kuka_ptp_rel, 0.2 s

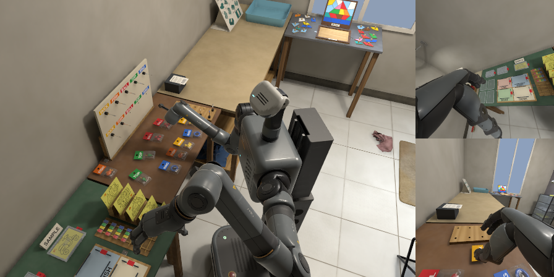R joints 0 13 33 116 130 103 -83, 362 -613 913, 16 -57 -81, -78 -57 25, 45, tips 17 16 124, 26 77 125, 6 77 124, -15 78 121. L joints 57 97 -3 105 98 -103 31, 467 387 1355, 0 0 -100, -100 0 0, 96, tips 17 13 122, 29 -106 123, 6 -107 125, -18 -107 121. Torso joints 653. Base. Camera 414 778 2098, -11 -69 -71, -99 15 1

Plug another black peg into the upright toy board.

R: PTP_REL {A1 1.03, A2 -0.03, A3 10.35, A4 0.31, A5 4.56, A6 2.18, A7 -14.17}
R: GRIP(44.7)
L: PTP_REL {A1 0.29, A2 -0.11, A3 -0.19, A4 0.00, A5 -0.08, A6 -0.12, A7 0.06}
